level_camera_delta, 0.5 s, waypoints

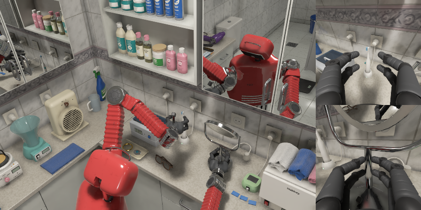R 251 1187 1201, 25 3 97, 97 0 -25, 12, tips 18 -14 146, 18 14 146, -18 15 146, -18 -15 146. L 35 1017 1290, 24 28 93, 97 0 -25, 44, tips 18 30 147, 18 -30 147, -18 -30 146, -18 30 146. Camera 1281, -4 58 82, 100 8 0

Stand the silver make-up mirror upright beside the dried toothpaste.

R497491495500500500488t500529483i500460473m500460474r500540474 L500500500500500500501t500500500i500500500m500500500r500500500
